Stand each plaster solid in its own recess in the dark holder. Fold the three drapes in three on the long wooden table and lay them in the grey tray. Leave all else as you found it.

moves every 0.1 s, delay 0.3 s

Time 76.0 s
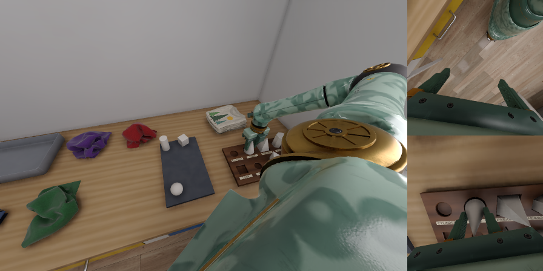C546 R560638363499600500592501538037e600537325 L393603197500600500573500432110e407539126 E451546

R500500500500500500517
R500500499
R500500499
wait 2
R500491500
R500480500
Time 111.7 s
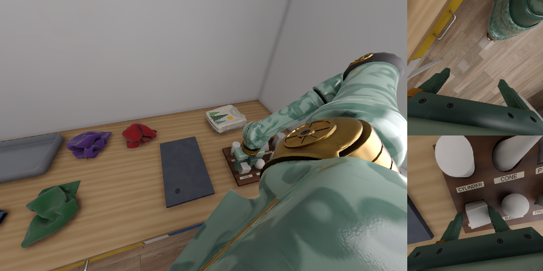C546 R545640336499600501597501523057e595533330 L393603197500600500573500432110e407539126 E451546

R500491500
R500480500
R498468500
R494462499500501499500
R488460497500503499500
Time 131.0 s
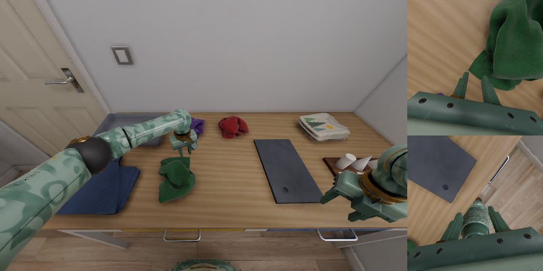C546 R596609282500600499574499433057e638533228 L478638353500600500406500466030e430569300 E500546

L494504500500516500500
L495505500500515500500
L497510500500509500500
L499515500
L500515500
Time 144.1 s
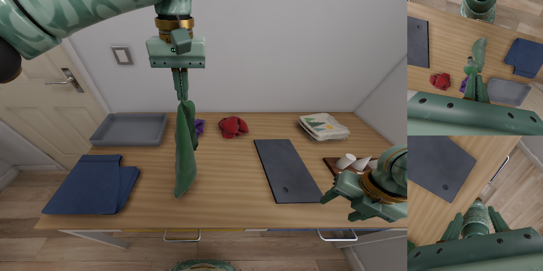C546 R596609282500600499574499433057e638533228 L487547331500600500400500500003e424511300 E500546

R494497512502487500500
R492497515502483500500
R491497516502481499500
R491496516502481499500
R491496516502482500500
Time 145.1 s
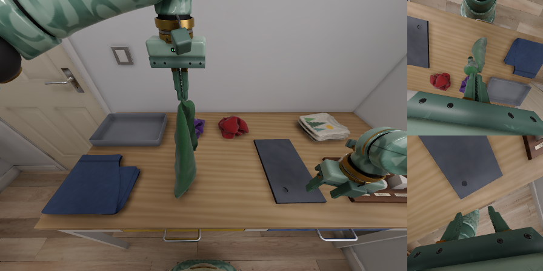C546 R589606295500600505598501478057e637544239 L487547331500600500400500500003e424511300 E500546

R491496516502482499500
R490497516502481500500
R490498515502481500500
R489498514503482500500
R488498513505484503500
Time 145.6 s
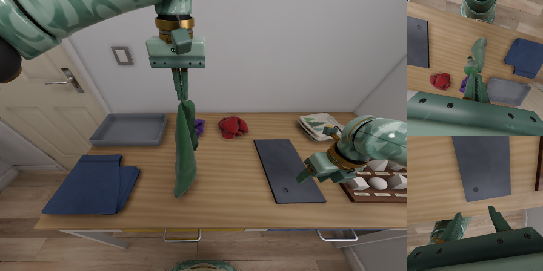C546 R584604304498600508599501513060e635551247 L487547331500600500400500500003e424511300 E500546

R485500511507485507500
R484501510507485509500 L500499499
R484502508507485510500
R483502508507486510500
R483501508508486510500
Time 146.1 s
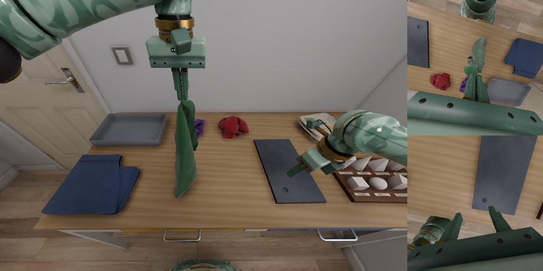C546 R577604311487598515590506542060e634554250 L487547330500600500400500500003e424511300 E500546

R483501508508486510500
R483501507507486510500
R483502507507485510500
R483501507507485510500
R483501507508486510500
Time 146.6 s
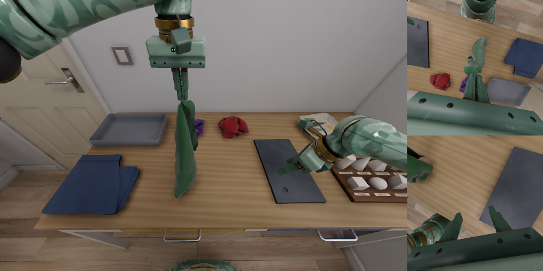C546 R568605315465591521575514565060e634557248 L487547330500600500400500500003e424511300 E500546

R483501506508486509500
R483501507507485509500
R483501506507485510500
R483501506507486510500
R483500506507486510500
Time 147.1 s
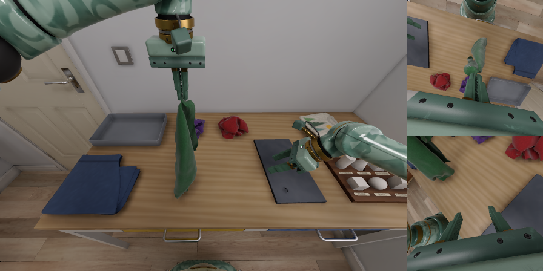C546 R559606319445581520552515584060e632562249 L487547330500600500400500500003e424511300 E500546

R483500506507485509500
R484501505508485509500
R484501505508486510500
R484501505507486510500
R486500505506487508500
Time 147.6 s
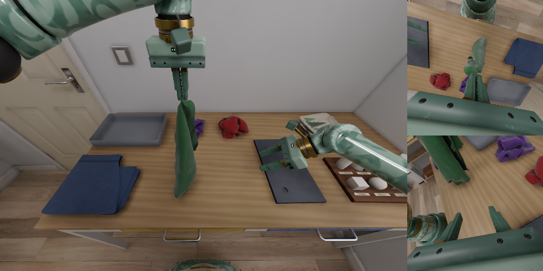C546 R551607322427567512525510596060e627571253 L487547330500600500400500500003e424511300 E500546

R488500504505489507500
R491500503504492505500
R494500501503495504500
R497500500
R499500500
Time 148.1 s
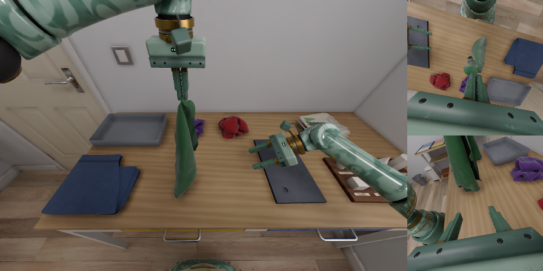C546 R544607325417555501503501600060e620579258 L487547330500600500400500500003e424511300 E500546

hold
hold
R493497501500500502497
R484495503500499504493
R474493505500499507500
R468491506500500509496
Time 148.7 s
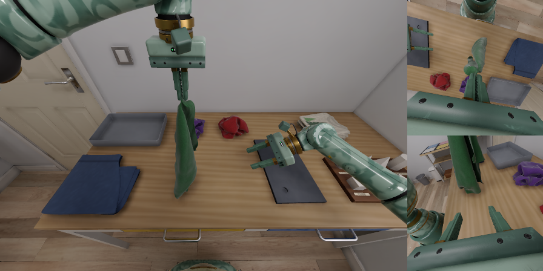C546 R542607325415553501501500600057e619580259 L487547330500600500400500500003e424511300 E500546

R465490506500500510500
R465489507500500511495
R465489507500500511500
R466490507500501510497
R470491506501501509500
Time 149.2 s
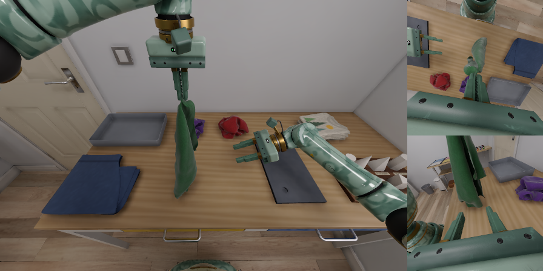C546 R526603329408539499500500600044e610587265 L487547330500600500400500500003e424511300 E500546

R475492505501500508500
R481494504500500506500
R486495503500500504500
R493497501
hold
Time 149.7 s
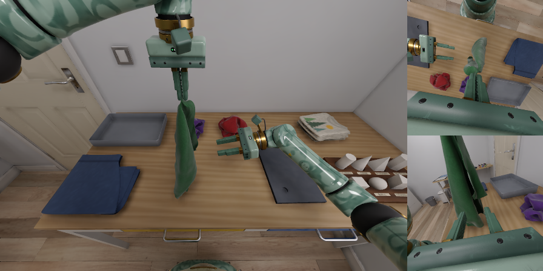C546 R511599332403524500500500600041e599593269 L487547330500600500400500500003e424511300 E500546

hold
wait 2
R495500499500500500496
R490500499500500501490e497500503
R484499500
R480499500500501500495
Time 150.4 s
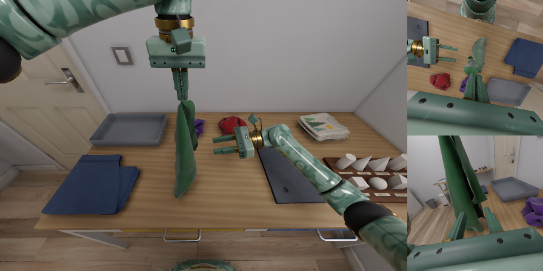C546 R510598333403522500500500600040e597594270 L487547330500600500400500500003e424511300 E500546

R478500499
R478500499
R479502500
R479503500
R481503499
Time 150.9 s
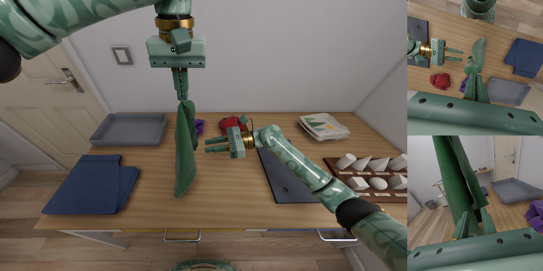C546 R500598333402522500500500600026e592595273 L487547330500600500400500500003e424511300 E500546

R484503499
R488502499
R492501500
R496500500
hold
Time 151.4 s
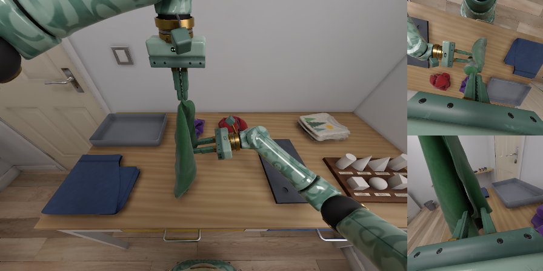C546 R490600333402522500500500600026e586596275 L487547330500600500400500500003e424511300 E500546

R500500499
hold
hold
hold
hold
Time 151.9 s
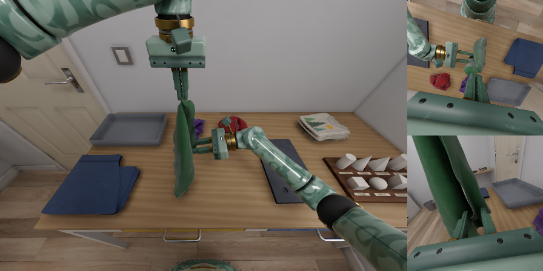C546 R489600333402522500500500600026e585597275 L487547330500600500400500500003e424511300 E500546

hold
hold
hold
hold
R500499500500500501490
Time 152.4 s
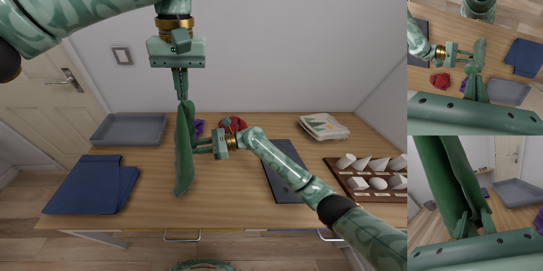C546 R489600333402522500500500600026e585597275 L487547330500600500400500500003e424511300 E500546

hold
hold
R500500499500500500492
R500500499500500500484
hold
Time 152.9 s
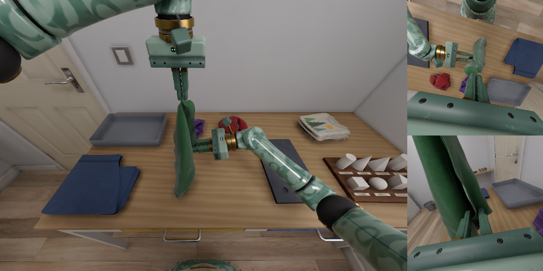C546 R489600333402521500500500600016e585597275 L487547330500600500400500500003e424511300 E500546

hold
hold
hold
hold
hold
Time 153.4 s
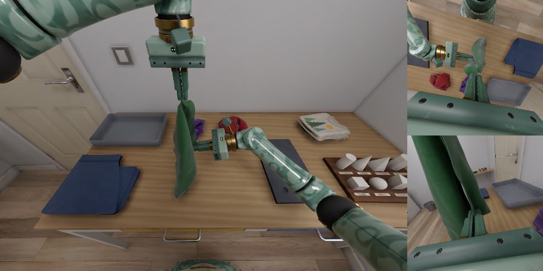C546 R489601333402521500501500600002e585597274 L487547330500600500400500500003e424511300 E500546

hold
hold
hold
hold
hold
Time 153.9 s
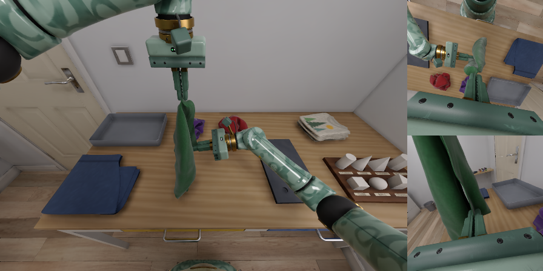C546 R489601333402521500501500600002e585597274 L487547330500600500400500500003e424511300 E500546

hold
hold
hold
hold
hold
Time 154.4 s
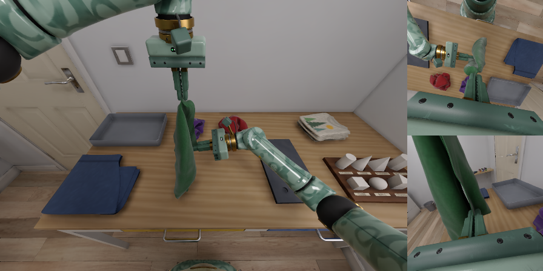C546 R489601333402521500501500600002e585597275 L487547330500600500400500500003e424511300 E500546

hold
hold
hold
hold
hold
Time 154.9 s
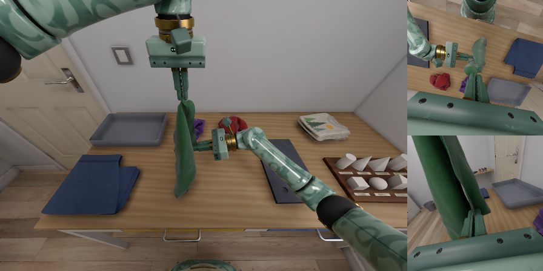C546 R489601333402521500501500600002e585597275 L487547330500600500400500500003e424511300 E500546

hold
hold
hold
hold
hold
hold
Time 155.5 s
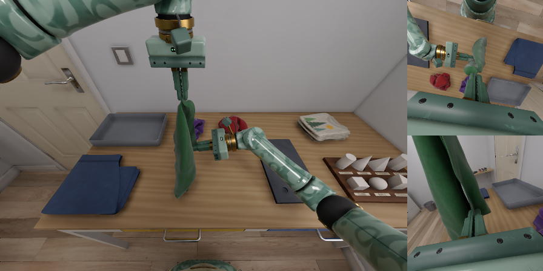C546 R489601333402521500501500600002e585597275 L487547330500600500400500500003e424511300 E500546

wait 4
R503496501501501498500 L498497501500498499500
R507493503502501496500 L496494503500495497500
R512489505503502493500 L493491505501491495500
R515487506504502492500 L491489506502488494500
R517485507505502491500 L490489507502486494500
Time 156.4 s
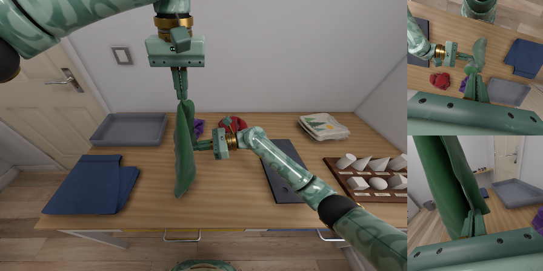C546 R490599333403524502502499600002e587596275 L486546331502600500400502497003e423511300 E500546

R517484507505502491500 L491489507501486494500
R517483507505503491500 L491490507501487494500
R516483507505503491500 L491492507502487493500
R516483507505502490500 L491493507502487493500
R516482507505502490500 L491494508502487494500
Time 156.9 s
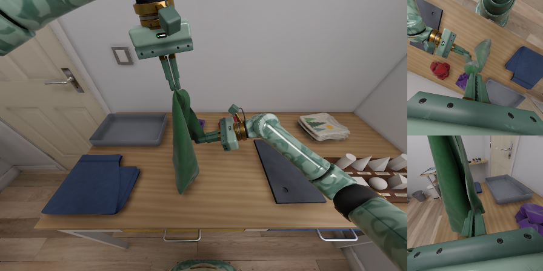C546 R499591337408538509505490599002e595587279 L482541335512599504404513474003e416510298 E500546

R515482507505502491500 L492494508501487494500
R515482507505503491500 L493495507502486494500
R515481507504503491500 L493496507502486493500
R515481507504503491500 L493497507502487493500
R514481507505502491500 L493499507501487494500
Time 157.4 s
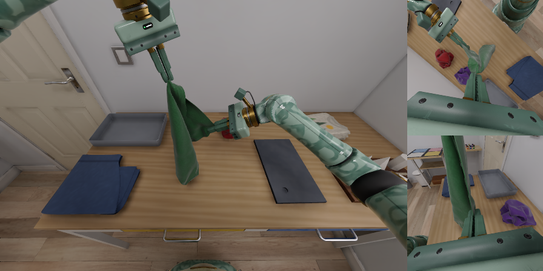C546 R507582341417553517507480598002e601576283 L477538339522597511416525452003e409511295 E500546

R513481507505502490500 L494500507501487494500
R513480507505502490500 L495500507502487494500
R512480507505503491500 L495500508502487494500
R512480507505503491500 L496501507502487493500
R511480507505503491500 L496502507501486493500
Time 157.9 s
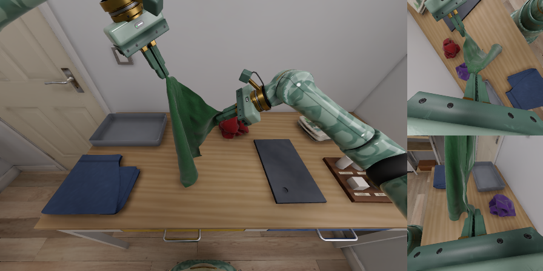C546 R514572345428564525507471595002e604565287 L474537344530593520433535435003e403513293 E500546

R510480507505502491500 L496503507501486494500
R510480507505502491500 L497504508502487494500
R510480507505503490500 L499505508502487494500
R509481507505503490500 L499505507502487493500
R508481507505503491500 L499506507502487493500
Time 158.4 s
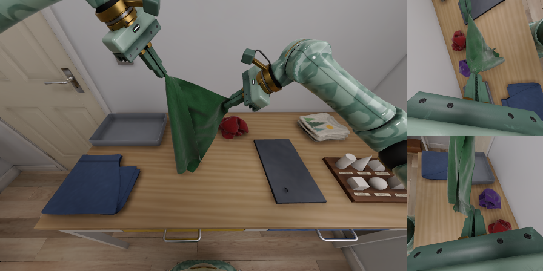C546 R520562349440573534506462592002e605554291 L472539348534589530455544422003e398516292 E500546

R507481506505503491500 L499506507502487494500
R507481506505503491500 L501507507501487494500
R506482506505502491500 L501508507501487494500
R505484506504502492500 L502508507502488494500
R504486505504502493500 L502507506502490495500
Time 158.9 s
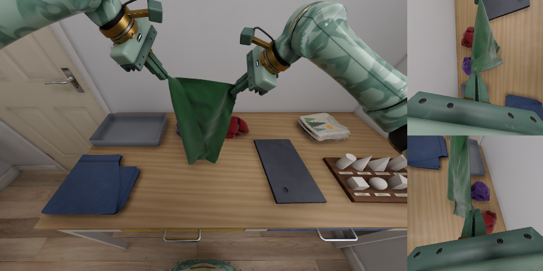C546 R524552352455578543504453588002e603543294 L472542352536584541481549415003e395519291 E500546

R503490504503502494500 L502505504501493496500
R502493502502501496500 L501504502500495498500
L500502501500497499500
R500499500
hold
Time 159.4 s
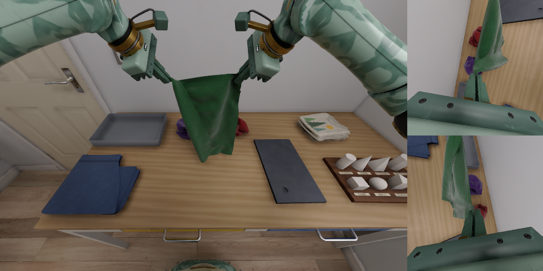C546 R526546355466580549500448585002e600536296 L473546355535580548498552414003e395521291 E500546

hold
hold
hold
hold
hold
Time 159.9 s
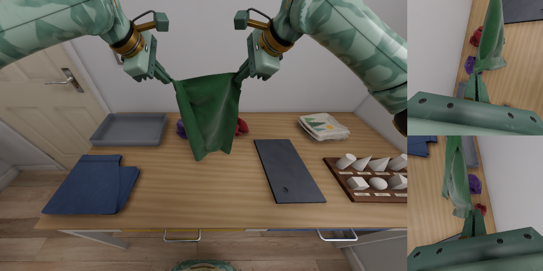C546 R526546355466580549500448585002e600536296 L473546355535580548499552415003e395521291 E500546

hold
L500499499
R500499498
hold
hold
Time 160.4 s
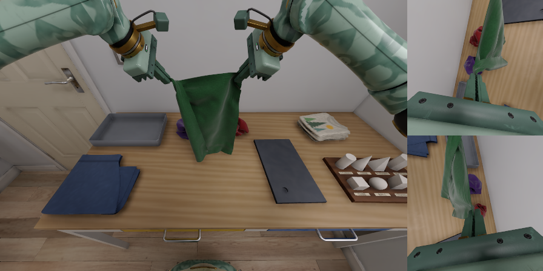C546 R526546355466580549500448585002e600536296 L473546355535580548499552415003e395521291 E500546

hold
hold
hold
hold
hold
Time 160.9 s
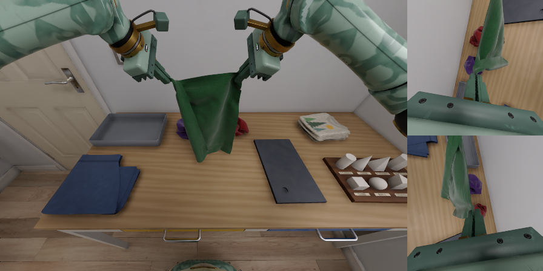C546 R526546355466580549500448585002e600536296 L473546355535580548499552415003e395521291 E500546

hold
hold
hold
hold
hold
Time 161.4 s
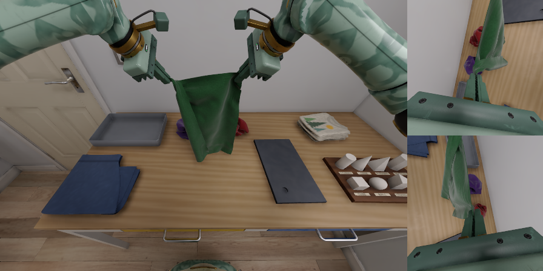C546 R526546355466580549500448585002e600536296 L473546355535580548499552415003e395521291 E500546

hold
hold
L500499499502504503500
L500499499505510506500
L500500499507516510500e499500500
L500500499509521513500
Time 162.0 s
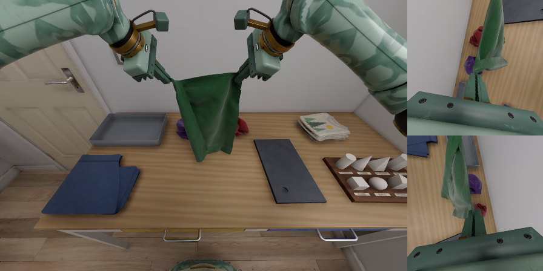C546 R526546355466580549500448585002e600536296 L473546355535580548497553415003e395521291 E500546

L500499499510523514500
L500499499510523514500
L500499500510524514500
L500500500510524514500
L500500499510523514500
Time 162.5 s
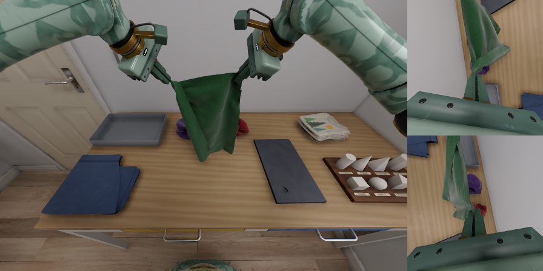C546 R526546355466580549500448585002e600536296 L473546355534580549456560433003e395523291 E500546

L500500499510523514500
L501499499510524514500
L500499500510523514500
L500499499509521512500
L500499499508518510500
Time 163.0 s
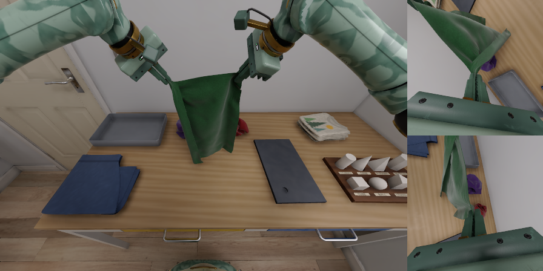C546 R526546355466580549500448585002e600536296 L473546355535580549420552471003e395526292 E500546

L500500499506513508500
L500500500504509506500
L500499500502505503500
hold
hold
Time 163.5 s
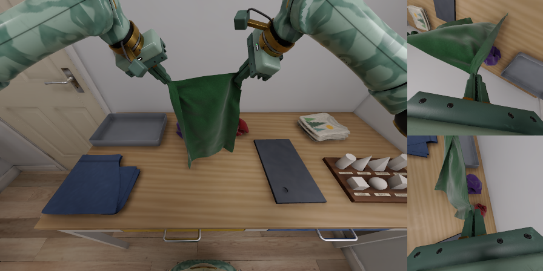C546 R526546355466580549500448585002e600536296 L473546355535580549408539502003e396527293 E500546

L500500499500500500500
hold
hold
hold
hold
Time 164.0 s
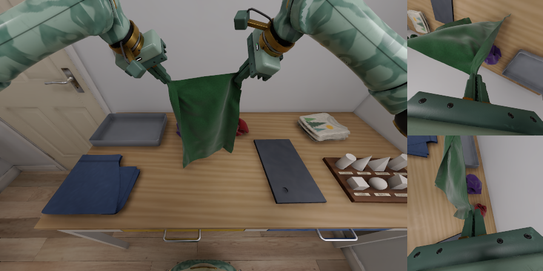C546 R526546355466580549500448585002e600536296 L473546355535580549408538504003e396528293 E500546

hold
hold
hold
hold
hold
